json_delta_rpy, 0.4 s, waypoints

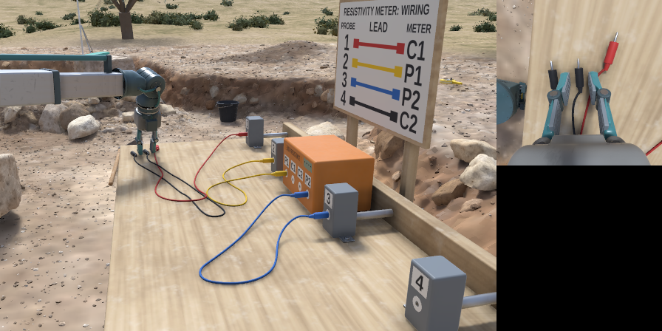R 684 498 21, -8 33 -94, 97 25 1, 28. Base. Camera 654 -941 411, 23 92 -30, 97 -24 0

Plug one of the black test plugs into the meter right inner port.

{"arm": {"position": {"x": 0.2, "y": 1.0, "z": -1.9}, "rotation": {"roll": -0.4, "pitch": 0.6, "yaw": 0.0}, "grip": 0.00}}
